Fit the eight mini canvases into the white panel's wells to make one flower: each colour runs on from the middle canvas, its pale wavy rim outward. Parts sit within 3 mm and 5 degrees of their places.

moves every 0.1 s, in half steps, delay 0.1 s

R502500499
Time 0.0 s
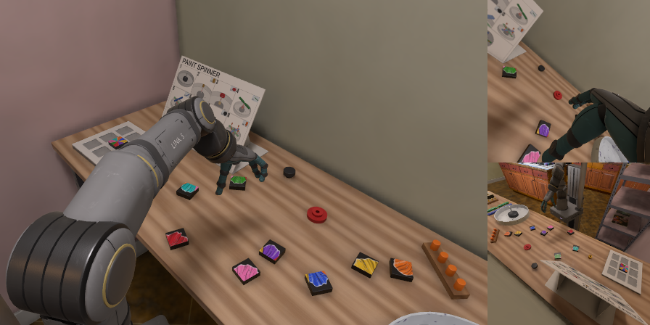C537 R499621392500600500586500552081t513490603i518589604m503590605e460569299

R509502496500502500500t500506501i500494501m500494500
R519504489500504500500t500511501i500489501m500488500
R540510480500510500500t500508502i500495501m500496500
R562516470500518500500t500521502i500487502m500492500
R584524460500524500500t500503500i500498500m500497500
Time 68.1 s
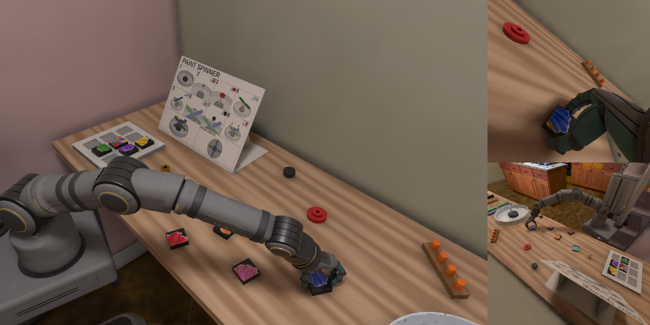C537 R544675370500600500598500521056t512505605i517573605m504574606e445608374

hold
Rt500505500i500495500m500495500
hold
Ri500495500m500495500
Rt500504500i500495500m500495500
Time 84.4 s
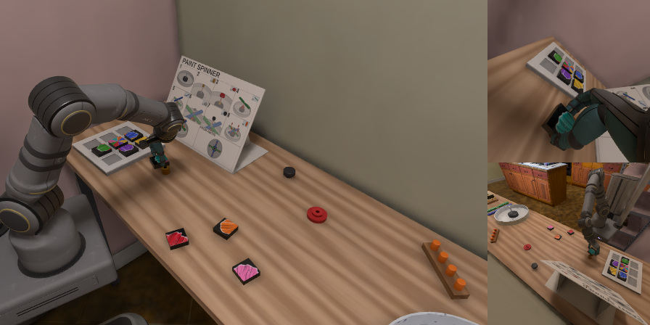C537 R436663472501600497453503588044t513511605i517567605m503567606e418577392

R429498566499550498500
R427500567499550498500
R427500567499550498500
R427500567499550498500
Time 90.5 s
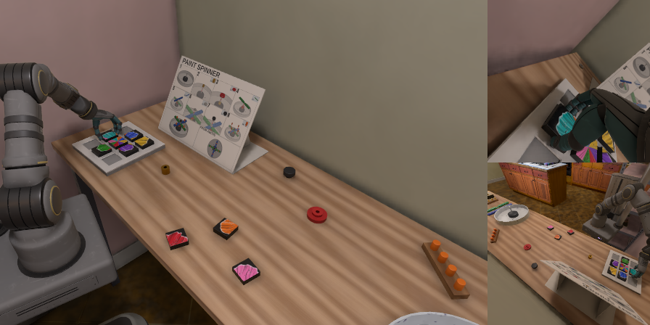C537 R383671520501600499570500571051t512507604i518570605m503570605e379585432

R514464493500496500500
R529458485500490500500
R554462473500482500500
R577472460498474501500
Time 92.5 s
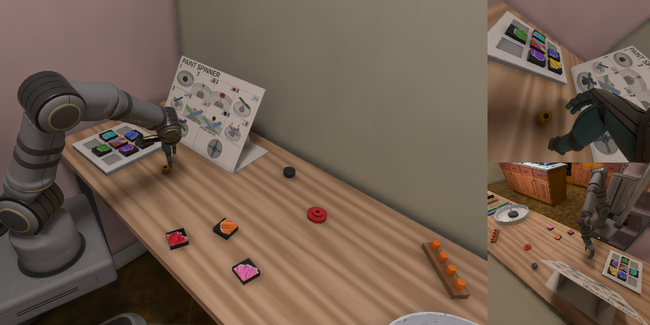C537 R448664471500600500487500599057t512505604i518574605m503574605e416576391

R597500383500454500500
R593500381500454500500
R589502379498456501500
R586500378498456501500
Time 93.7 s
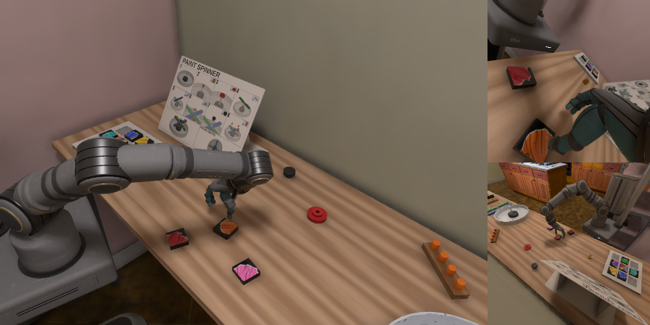C537 R487665416500600501426499568057t512505604i518574605m503574605e439598374

R511508478498492501500
R508504490
R502502496
hold
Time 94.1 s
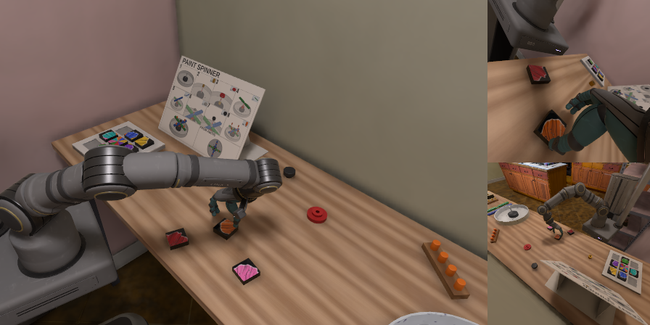C537 R490667411500600500422500563057t512505604i518574605m503574605e441601374

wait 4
R499500503
hold
hold
hold
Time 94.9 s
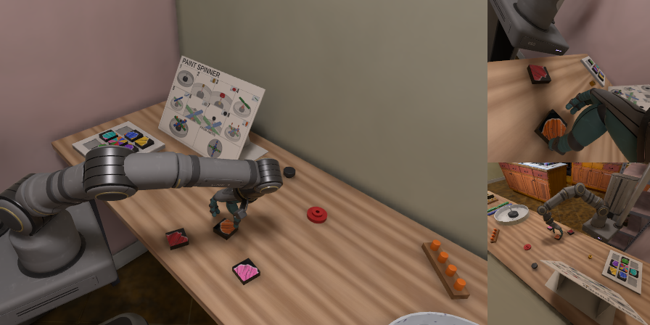C537 R490667411500600500422500563057t512505604i518574605m503574605e441601374

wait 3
R500510500
R500522500
R501534502
R501538502502500499500
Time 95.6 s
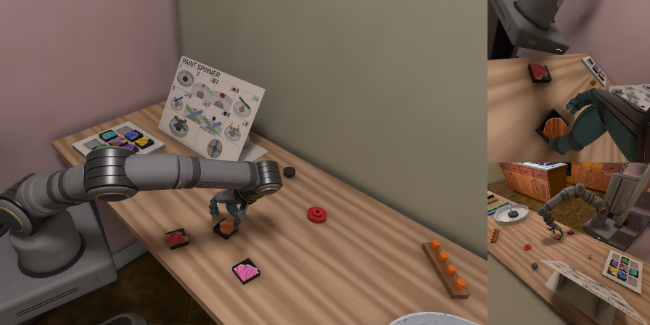C537 R490670411500600500422500563057t512505604i518574605m503574605e441602374

R501534502
R500526500
hold
hold
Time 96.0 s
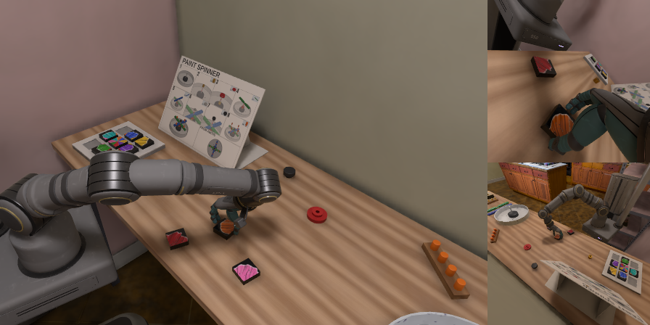C537 R490674411500600501422500563057t512505604i518574605m503574605e442604374

R500502500
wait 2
Rt500506500i500495500m500495500
hold
Rm500495500
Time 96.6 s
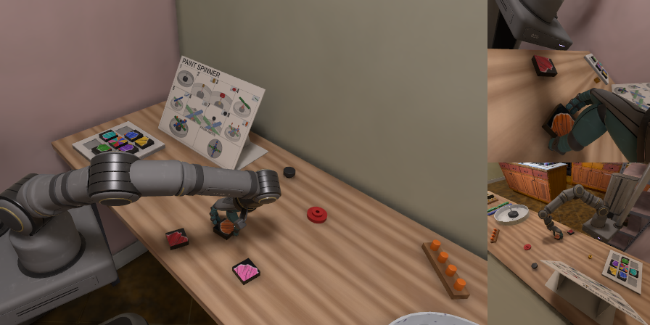C537 R490675411500600501422500563055t512506604i518573605m503573605e442604374

Rt500505500i500495500m500495500
Rt500501500i500499500m500499500
Rt500506500i500496500m500498500
Rt501513499i500494499m500497499
Rt501516498i500491499m500495499
R500496500
R500488500t501516498i500489499m500493499
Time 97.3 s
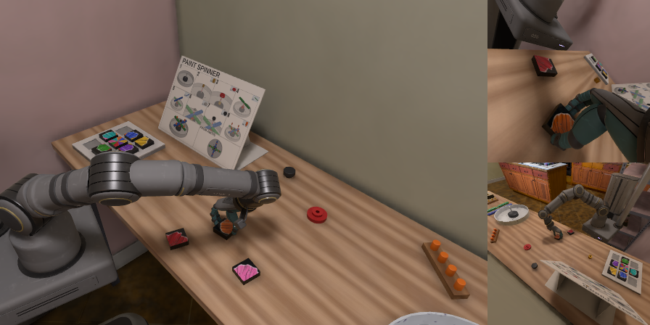C537 R490675411500600501422500563044t513512605i518568605m503568605e442604374

R495476506
R487462516500506500500
R472452534497512499500i499490499
R456446557497522499500
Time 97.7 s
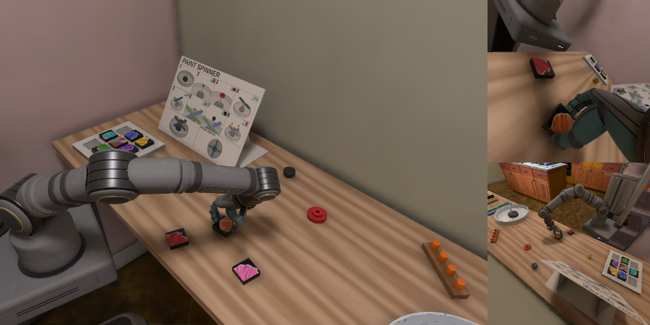C537 R490672412500600500423500563044t513511605i518567605m503568605e441602374

R439450578497530499500
R425462595498538501500
R414478605498542501500
R410490610498544501500
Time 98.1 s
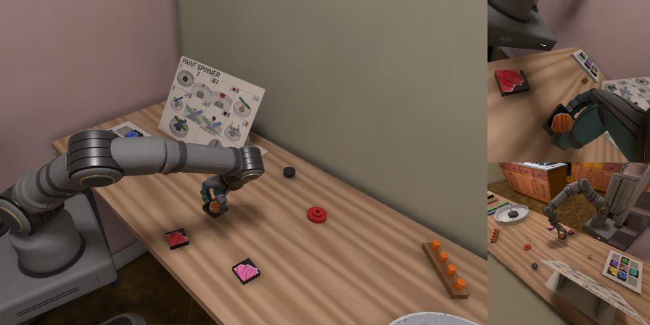C537 R481664423501600499432501574044t513511605i517567605m503568605e434592375

R407496612498544501500
R408498614499546498500
R407500612499546498500
R409500611499546498500
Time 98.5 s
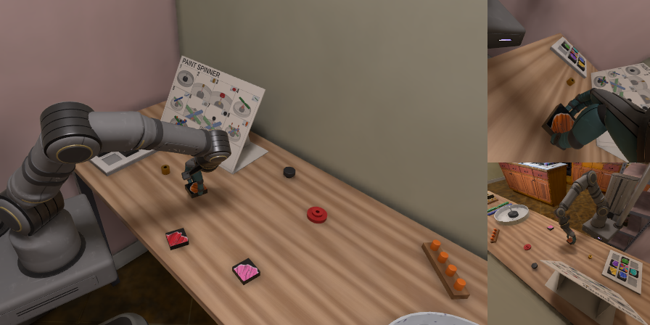C537 R465663443500600497455503589044t513511605i517567605m503568605e422580381

R409500611499546498500
R410500613499546498500
R408500614499544498500
R408500614499544498500
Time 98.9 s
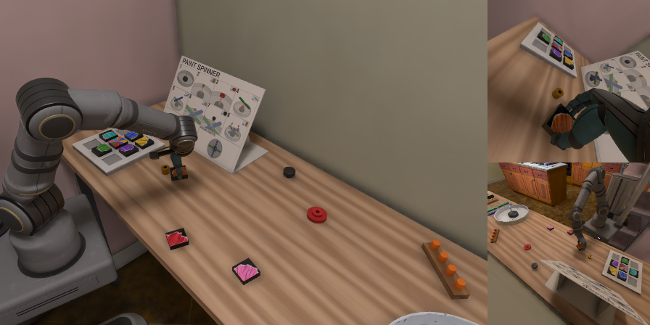C537 R451663461501600496479504598044t513511605i517567605m503568605e413574389

R410500613499544498500
R410500613499546498500
R411500611499544498500
R413498610499544498500
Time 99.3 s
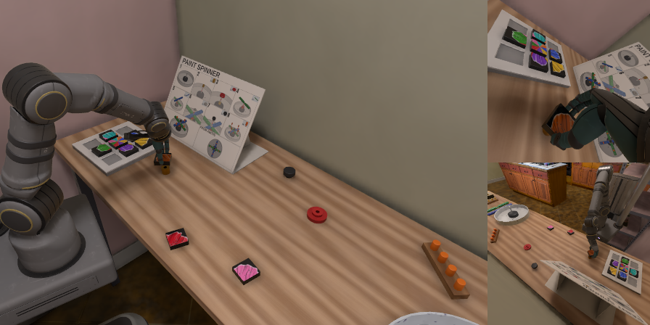C537 R438663476501600494500506600044t513511605i517567605m503568605e407572396

R414496607501542497500t500516497
R414496608501542497500
R411496607501542497500
R410498610501542497500
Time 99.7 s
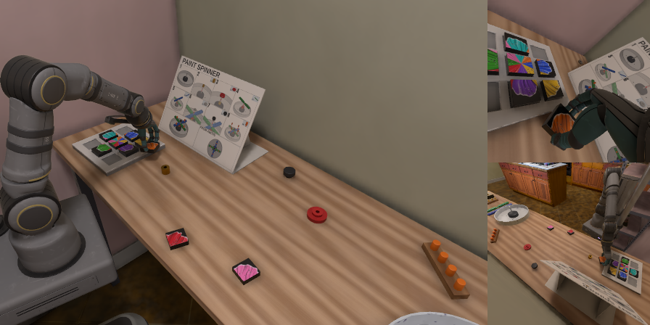C537 R423663495500600492526507596044t512511605i517567605m503568605e400573410

R409498611499544496500
R407498612501546494500
R409498611501546494500
R414500605501542494500
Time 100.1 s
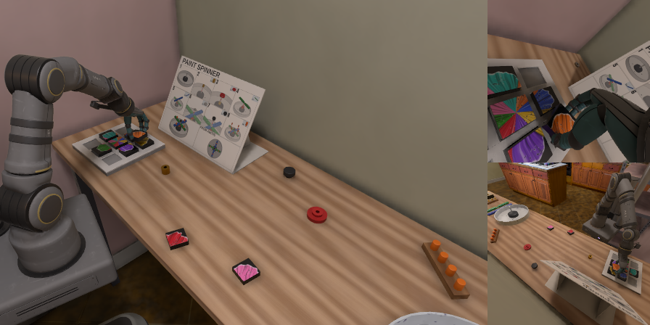C537 R409663513500600491549508587044t512511604i517567605m503568605e392579425

R425504592499538496500
R440508572501530497500
R454512553501522497500
R469514533502514499500
